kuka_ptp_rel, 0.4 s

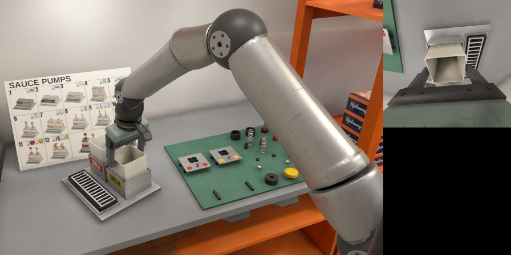R joints -21 44 4 83 -5 39 5, 643 263 921, 23 10 -97, -37 93 0, 92. Torso joints 518. Camera -176 382 1458, 81 -32 -48, -37 -93 -1

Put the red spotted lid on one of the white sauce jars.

PTP_REL {A1 -1.20, A2 -1.98, A3 -2.78, A4 -3.06, A5 1.14, A6 7.74, A7 6.69}
